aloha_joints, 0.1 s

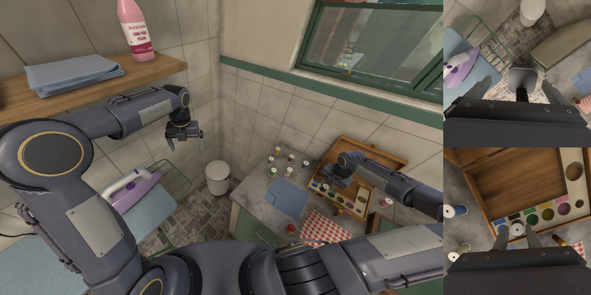R joints -102 -45 -122 90 -70 61 60, 407 -549 68, 7 -12 -99, -86 -50 0, 35. L joints -22 27 -2 82 -18 79 25, 481 121 294, 0 0 -100, 0 -100 0, 110. Torso joints 585. Base. Camera 53 -5 740, 69 -2 -73, -4 -100 0
[-0.384, 0.468, -0.038, 1.436, -0.318, 1.372, 0.433, 1.00, -1.774, -0.778, -2.135, 1.577, -1.215, 1.058, 1.045, 0.32, 0.585, 0.000, 0.000, 0.000]

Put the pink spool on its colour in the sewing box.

[-0.384, 0.468, -0.038, 1.436, -0.318, 1.372, 0.433, 1.00, -1.739, -0.725, -2.088, 1.555, -1.160, 1.099, 1.000, 0.32, 0.585, 0.000, 0.000, 0.000]
